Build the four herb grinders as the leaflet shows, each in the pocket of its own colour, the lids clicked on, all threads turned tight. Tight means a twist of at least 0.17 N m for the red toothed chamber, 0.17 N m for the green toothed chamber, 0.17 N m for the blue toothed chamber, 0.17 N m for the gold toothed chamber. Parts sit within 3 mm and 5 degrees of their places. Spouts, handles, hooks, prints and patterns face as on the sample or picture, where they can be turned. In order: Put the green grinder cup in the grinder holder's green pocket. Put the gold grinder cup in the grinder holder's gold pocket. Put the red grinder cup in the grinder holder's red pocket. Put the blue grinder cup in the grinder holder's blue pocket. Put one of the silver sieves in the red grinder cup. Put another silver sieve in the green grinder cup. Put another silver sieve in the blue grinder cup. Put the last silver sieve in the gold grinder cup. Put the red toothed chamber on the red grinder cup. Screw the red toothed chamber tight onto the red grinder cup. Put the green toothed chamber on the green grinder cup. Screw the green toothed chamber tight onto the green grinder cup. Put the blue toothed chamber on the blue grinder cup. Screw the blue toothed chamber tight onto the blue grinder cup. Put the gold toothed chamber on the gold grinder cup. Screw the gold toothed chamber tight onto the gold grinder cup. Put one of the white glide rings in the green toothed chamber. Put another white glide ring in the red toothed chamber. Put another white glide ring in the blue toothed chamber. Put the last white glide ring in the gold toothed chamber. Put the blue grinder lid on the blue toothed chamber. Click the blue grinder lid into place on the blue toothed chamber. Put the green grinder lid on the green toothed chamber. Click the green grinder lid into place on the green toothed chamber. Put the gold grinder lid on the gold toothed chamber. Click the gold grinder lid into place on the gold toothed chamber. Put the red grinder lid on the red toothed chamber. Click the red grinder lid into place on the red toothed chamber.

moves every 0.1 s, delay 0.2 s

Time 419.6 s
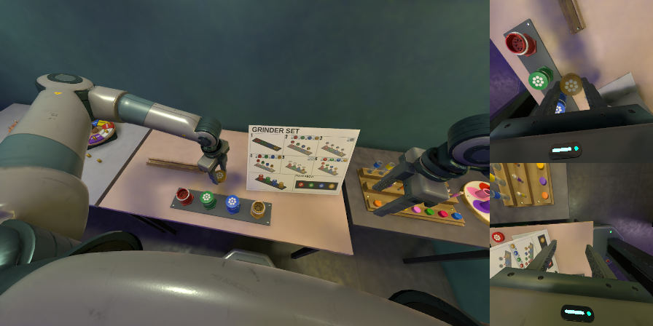C556 R598620298500600500463500407074e663549244 L473653332500600501546499589054e394563341 E510555

L554503463499503500500
L555504465500503500500
L552506468
L547509472500502499500
L537511478500502499500
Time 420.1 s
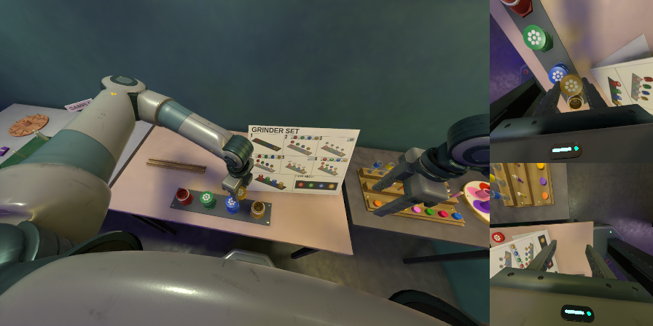C556 R598620298500600500463500407074e663549244 L499655314499600500550500587054e424570349 E510555

L524512485500502499500
L513510491500502499500
hold
hold
hold
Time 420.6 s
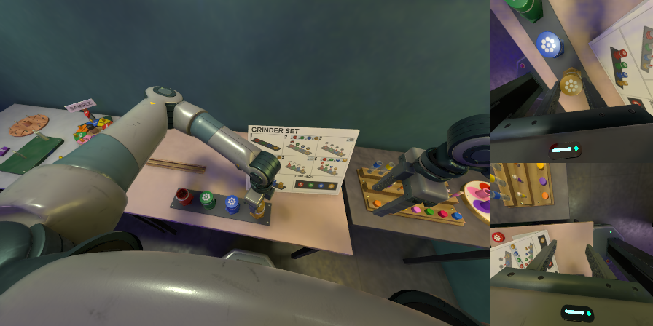C556 R597620298500600500463500407074e663549244 L510659308500600500552500585054e438576349 E510555

L499499499
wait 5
L499500500
hold
hold
hold
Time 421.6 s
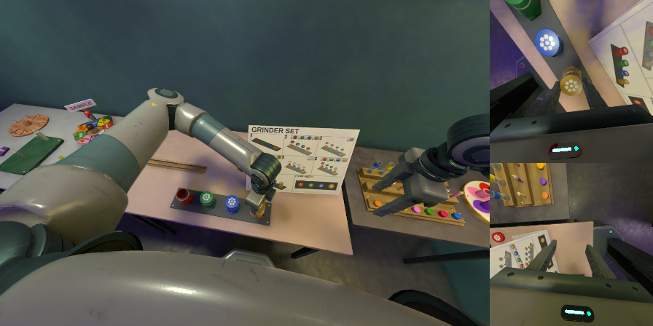C556 R598620298500600500463500407074e663549244 L510660308500600500552500585054e438576349 E510555

L499502499
L499506499
L499509499
L499509500
L499508500
L499506500
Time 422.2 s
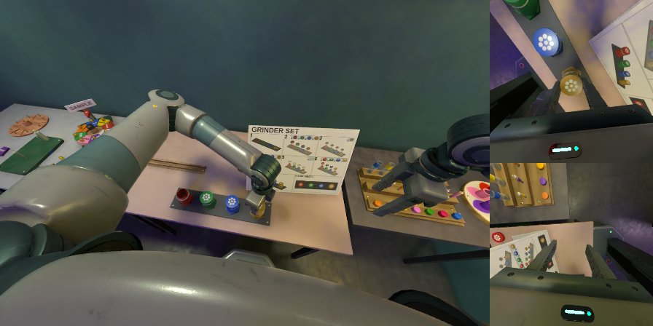C556 R598620298500600500463500407074e663549244 L510662308500600500552500585054e438578348 E510555

L499503499
L499501499
hold
hold
L499501499500500500510
hold
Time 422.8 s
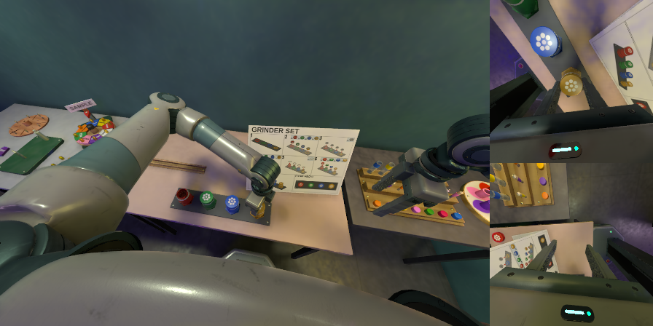C556 R598620298500600500463500407074e663549244 L510664308500600500552500585054e438579348 E510555

hold
hold
L499495499
L499489499e502489503
L499485499e502488503
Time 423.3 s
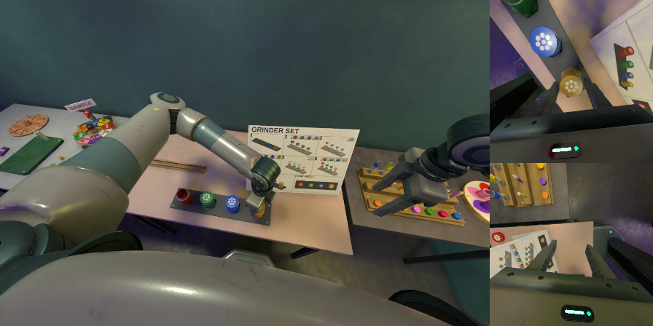C556 R598620298500600500463500407074e663549244 L510664308500600500552500585064e438579348 E510555

L499486499e501489503
L499490499
L499494500
hold
hold
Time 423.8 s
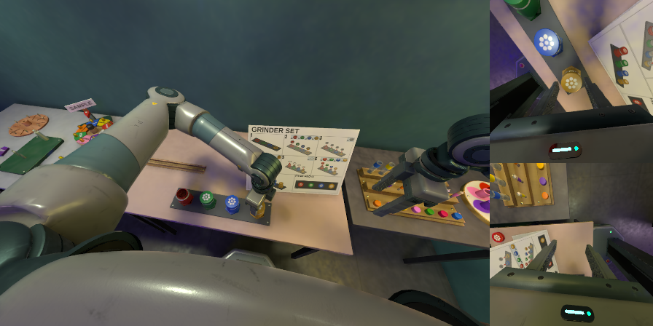C556 R598620298500600500463500407074e663549244 L510659308500600500552500585064e438575349 E510555

L499499499
L499499499500500500460
hold
hold
hold
L499502499
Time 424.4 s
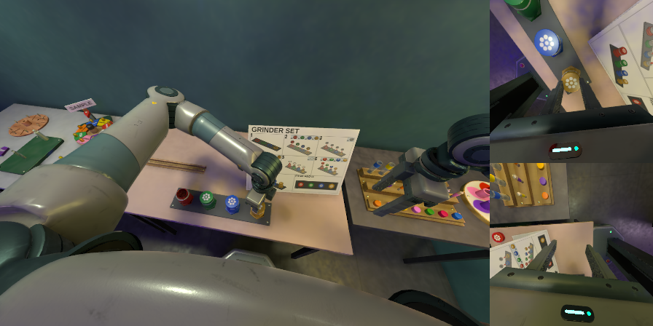C556 R598620298500600500463500407074e663549244 L510659308500600500552500585024e438575349 E510555

L498506499
L498510499
L498513499
L499515499
L499520500
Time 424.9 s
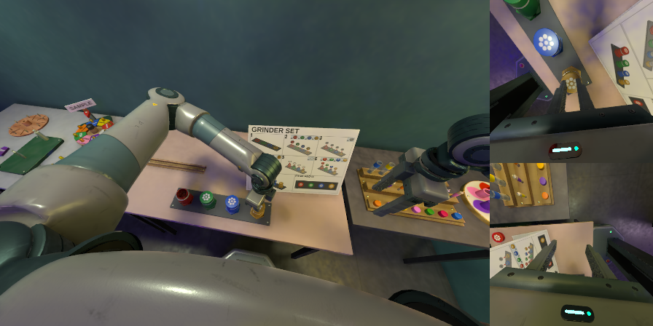C556 R598620298500600500463500407074e663549244 L510661308500600500552500585024e438577349 E510555

L499522500
hold
L498518500
L500500501500500500500
hold
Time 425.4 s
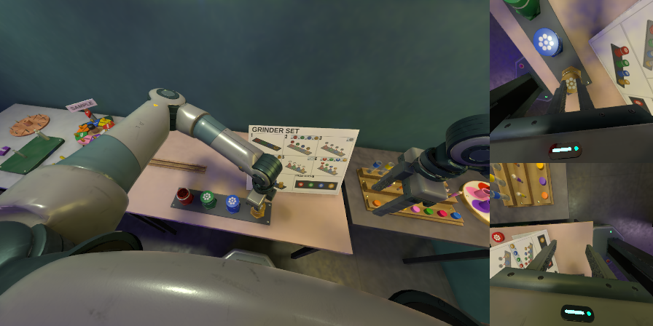C555 R598620299500600500463500407074e663550245 L511661309500600500552500585024e439577350 E510555

R499498500
hold
hold
L499499499
L498497499501500498540
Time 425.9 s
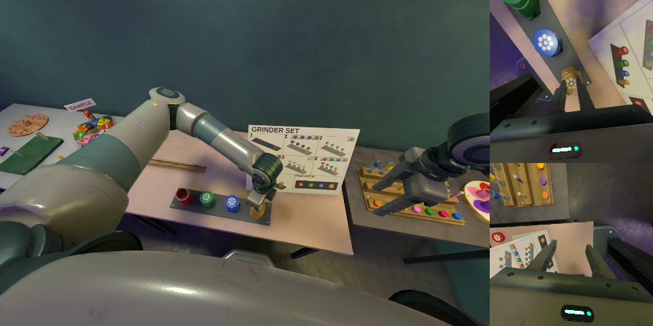C556 R598620298500600500463500407074e663549244 L510660308499600500552500585024e439576349 E510555

L498496499
hold
hold
L499501499
L499507499
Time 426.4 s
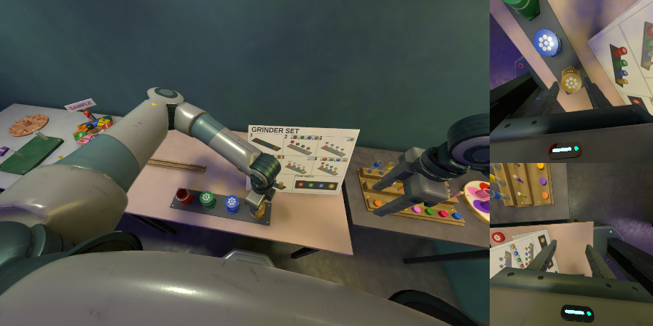C556 R598620298500600500463500407074e663549244 L510659308501600501552499585064e438576349 E510555

L499514499
L499514499
L499510499
hold
hold
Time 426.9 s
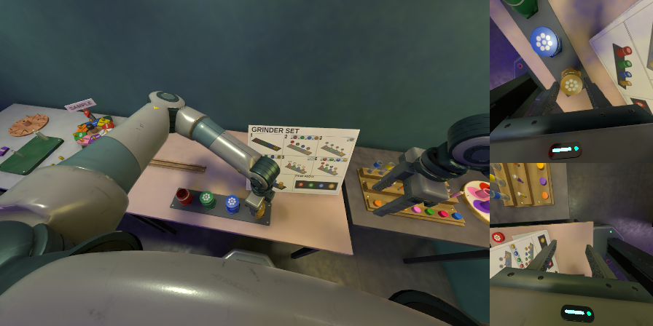C556 R598620298500600500463500407074e663549244 L510664308501600501552499585064e437579348 E510555

hold
L499499500500500500460
L499499500500500500460
L499500500500500500460
L499500499500500500490
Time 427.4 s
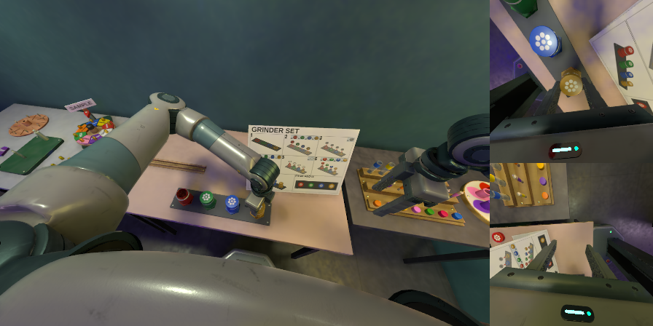C556 R598620298500600500463500407074e663549244 L510664308501600501553499585054e437579348 E510555

L499500499500500500490
L499500499500500500490
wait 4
L499498499
hold
L499496499
hold
L499496500
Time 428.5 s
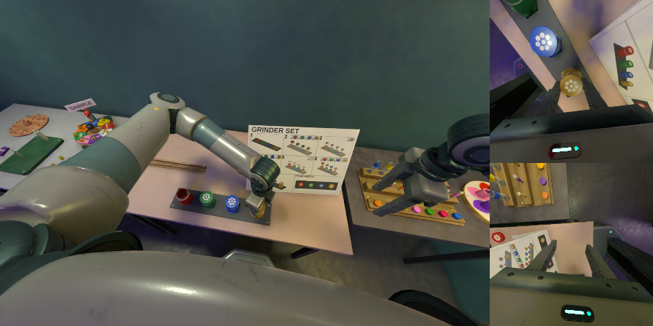C556 R598620298500600500463500407074e663549244 L510664308500600500553499585054e438579348 E510555

hold
hold
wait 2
L499501499
L499503499500500500520
L499503499
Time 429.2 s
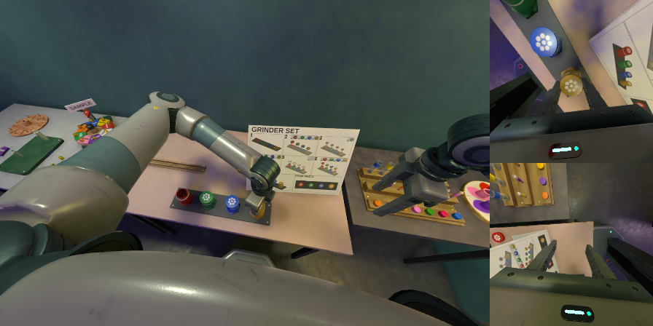C556 R598620298500600500463500407074e663549244 L510664308501600500552499585054e437579348 E510555

L499501499
hold
L498498499
L498489499
L497480500
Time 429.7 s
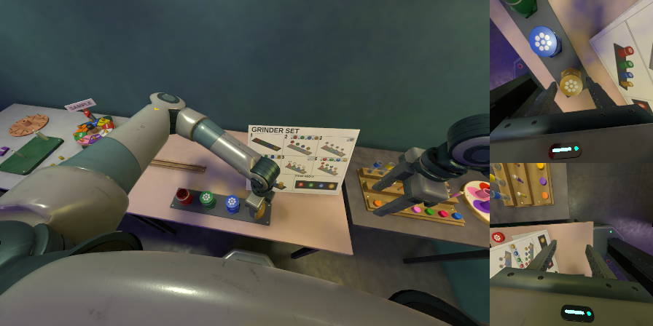C556 R598620298500600500463500407074e663549244 L510664308500600500553500585074e437580348 E510555

L489474502
L478473505
L464475510e460475503
R498499499 L452478513e446473500
L445480516
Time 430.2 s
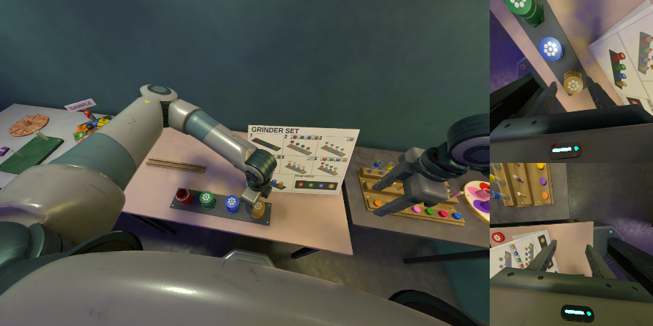C556 R597620298500600500463500407074e662549244 L503654310501600501553499585074e430572350 E510555

L442481516500500500500
L441482517
L441483517
L441485517e429478473
L441486517e433479468
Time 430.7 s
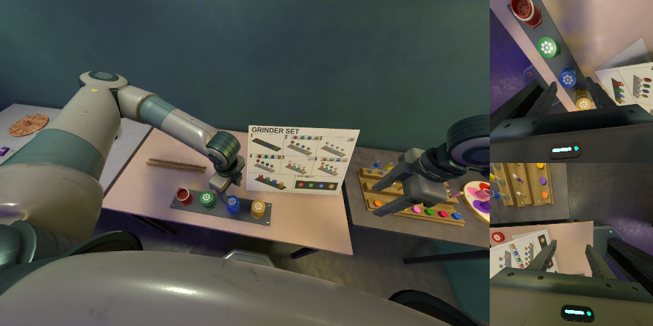C556 R598620298500600500463500407074e663550244 L479646317501600501553499585074e399562344 E510555

L440487517e434478463
L440488517
L440490517
L442491517
L447493515
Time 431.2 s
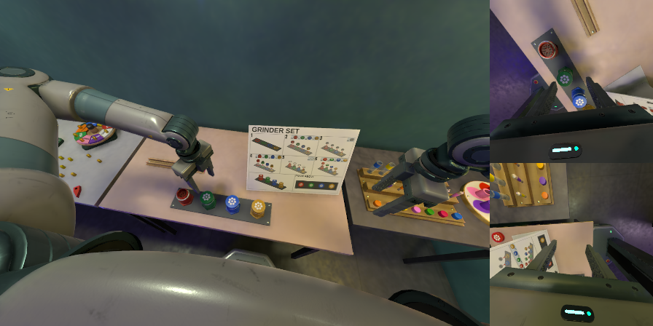C556 R598620298500600500463500407074e663549244 L450640326501600500553499585074e369553326 E510555

L454494513
L466498510e477495473
L477501507
L488503503
hold
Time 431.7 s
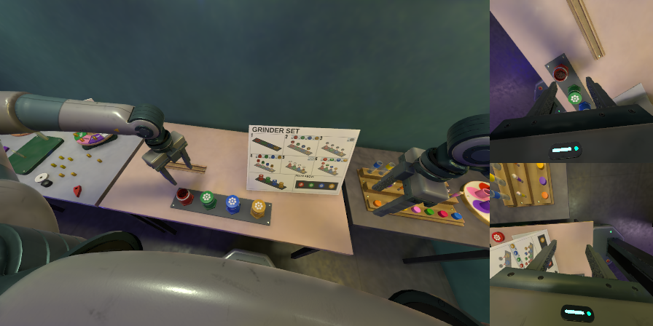C556 R598620298500600500463500407074e663550244 L434639331501600500552499585074e353551309 E510555

hold
hold
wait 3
L501499499
hold
hold
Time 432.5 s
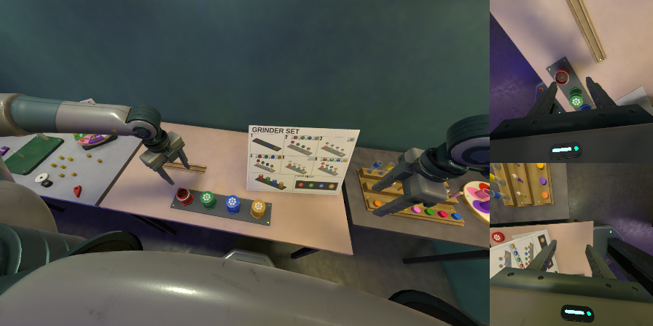C556 R598620298500600500463500407074e663550244 L432640331501600500552499585074e353551308 E510555

hold
B500500501
B499498507
B498494518
B496489531
B495484543
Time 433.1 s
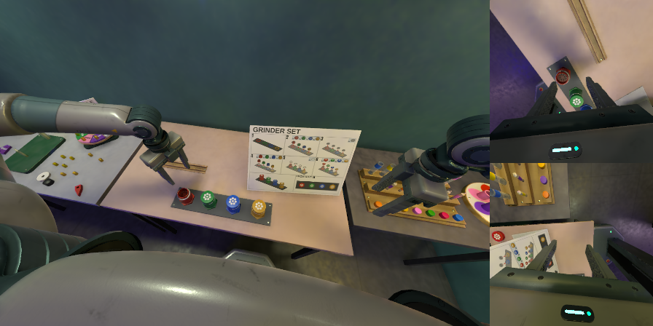C556 R598620298500600500463500407074e663550242 L433640331501600500552499585074e354551310 E510555

B493481554
B493478563
B492476569
B492474574
B492473577
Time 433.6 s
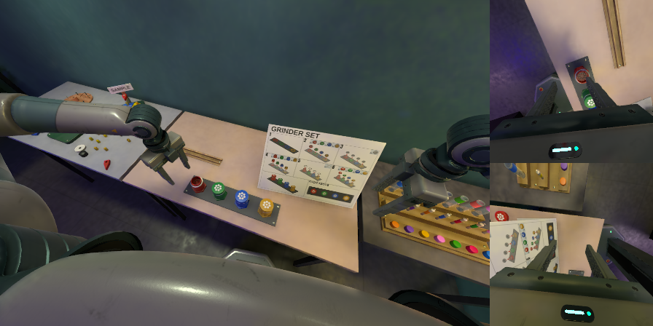C556 R598620298500600500463500407074e663550244 L433640331501600500552499585074e353551309 E510555

B492473577
B492474574
B492476569
B493478562
B494482553
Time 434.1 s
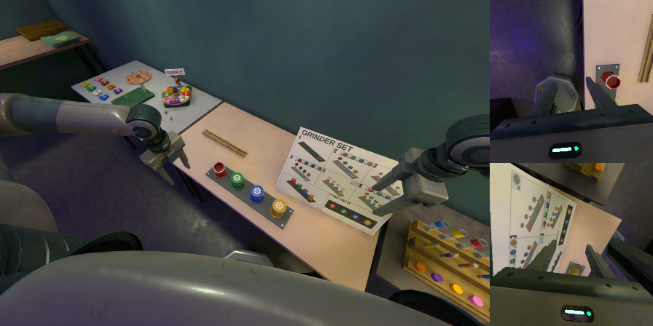C556 R598620298500600500463500407074e663550244 L432640331501600501552499585074e353551309 E510555

B495485543
B496490531
B498494518
hold
hold
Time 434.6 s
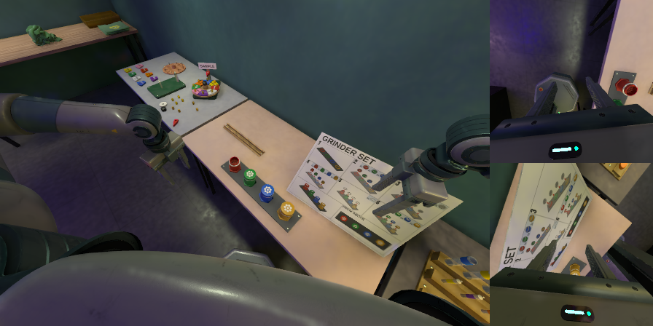C556 R598620298500600500463500407074e663550244 L432640331501600501552499585074e353551309 E510555

hold
hold
hold
R508492499500494500500
R517484501500487500500
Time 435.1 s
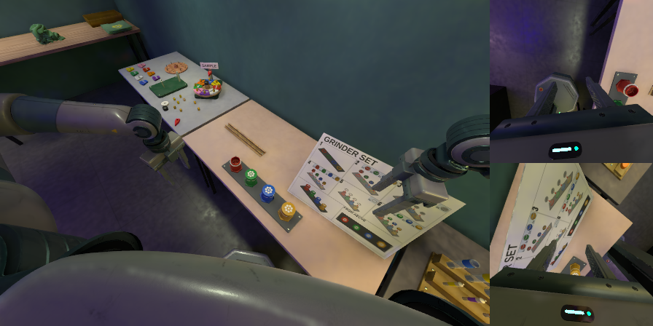C556 R598620298500600500463500407074e663550244 L433640331501600500552499585074e353551308 E510555

R529473503500478500500
R537466503500471500500
R545461503500467500500
R550462502500466500500
R556471500500466500500
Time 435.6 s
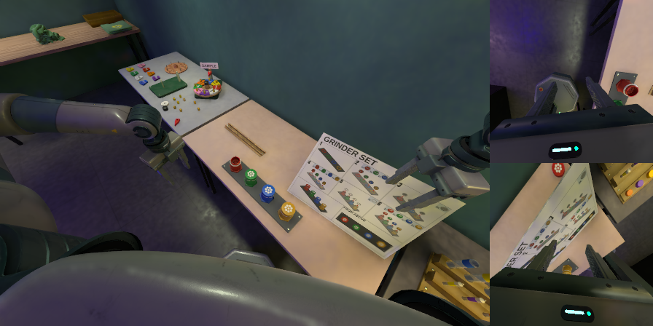C556 R611609300500600500496500400074e665547234 L433640331501600500552499585074e353551308 E510555

R560482497500465499500
R563491494500465499500
R564497492500465499500
R565499492501465499500
R565500492501465499500
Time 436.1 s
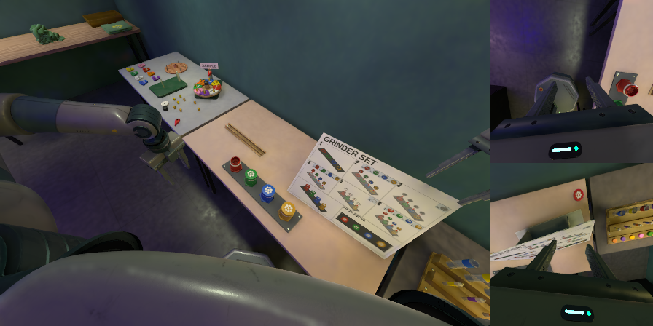C556 R640601299499600500553500415074e665548220 L432640331501600500552499585074e353551309 E510555

R565501493500465499500
R564505495500466498500
R560515501500471498500
R554527508501478498500
R544540513500487499500
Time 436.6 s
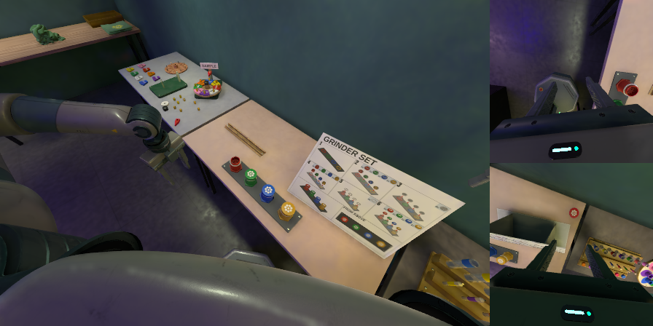C556 R666603297499600500585501448074e664549213 L432640331501600500552499585074e353551309 E510555

R534550514
R521558511
R510563506
R503565503501500498500
R499565501
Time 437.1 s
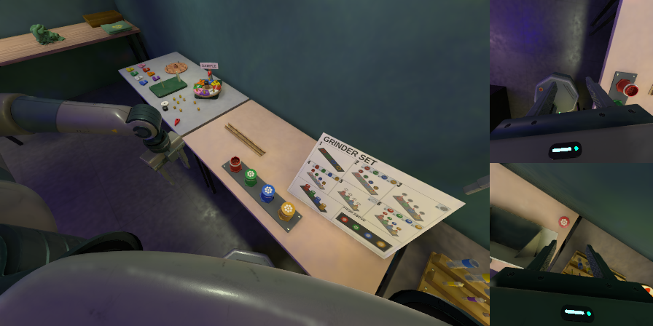C556 R681625302499600499591501458074e664551219 L432640331501600500552499585074e352551308 E510555

R498565502e501507516
R497564504e501508521
R492561511e500510528
R486557518e499514536
R482549522
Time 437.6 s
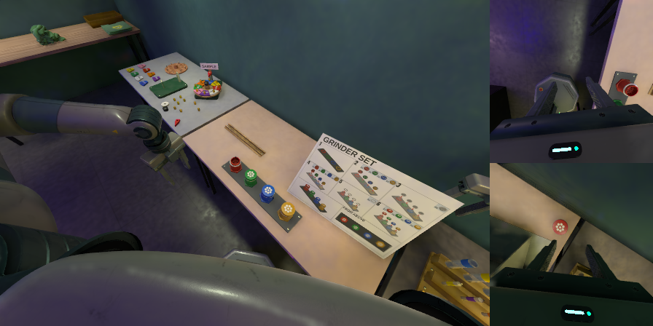C556 R679657305500600500591500458074e664555227 L432640331501600500552499585074e353551309 E510555

R482541522
R486530517
R489520511
R494510505
hold
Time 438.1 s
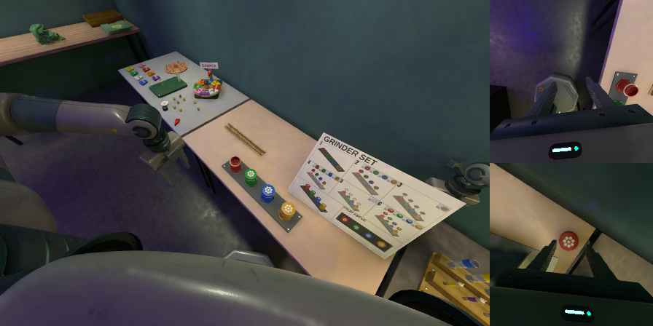C556 R674672313500600500591500458074e663561240 L432640331501600500552499585074e353551308 E510555

R499500500
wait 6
R499498500
hold
hold
R499506500
R499513500
